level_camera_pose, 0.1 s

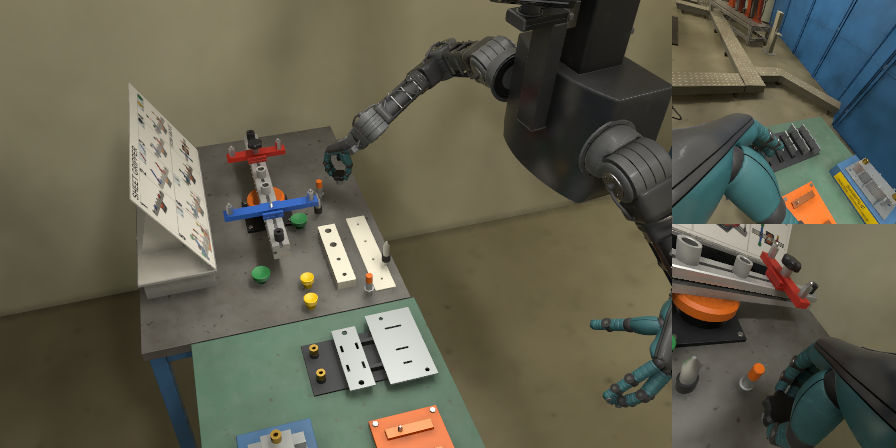R -21 1110 1520, 0 100 0, -80 0 61, 33, tips 14 23 124, 24 71 125, 6 71 125, -10 43 56. L 392 799 597, -76 62 20, 5 -24 97, 96, tips 15 12 123, 21 -106 124, 4 -106 125, -13 -107 122. Base. Camera 1202, -2 65 76, 100 3 0
R495777630500600500420500561033t500500500i500500500m500500500r500500500 L598700399424562520505476597096t500500500i500500500m500500500r500500500 B500500500

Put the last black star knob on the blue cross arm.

R495778630500600500420500561019t504532489i498484496m499485495r499499500
